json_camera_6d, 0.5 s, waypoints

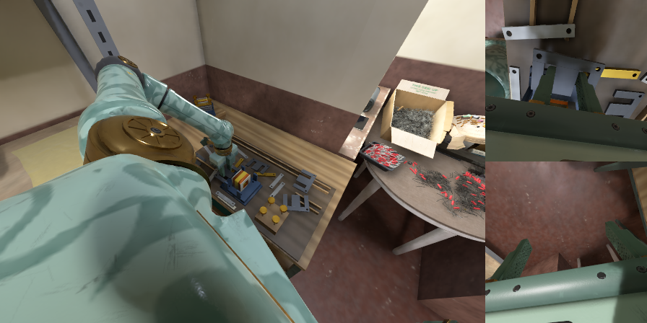R 376 366 291, 1 67 74, -51 -63 58, 110. L -72 39 722, 0 67 74, 64 -57 52, 31. Base. Head 60 48. Camera 1438, 0 -67 -74
{"right": {"position": [0.376, 0.366, 0.291], "rotation": [-0.862, 0.378, -0.339, -0.508, -0.635, 0.583], "gripper": 0.110}, "left": {"position": [-0.072, 0.039, 0.722], "rotation": [-0.771, -0.469, 0.430, 0.637, -0.572, 0.517], "gripper": 0.031}, "base": [0.000, 0.000, 0.000], "head": [1.039, 0.835]}

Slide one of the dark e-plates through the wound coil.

{"right": {"position": [0.376, 0.366, 0.291], "rotation": [-0.862, 0.376, -0.340, -0.507, -0.638, 0.579], "gripper": 0.110}, "left": {"position": [-0.062, 0.047, 0.721], "rotation": [-0.770, -0.474, 0.426, 0.638, -0.569, 0.520], "gripper": 0.000}, "base": [0.000, 0.000, -0.001], "head": [1.038, 0.835]}
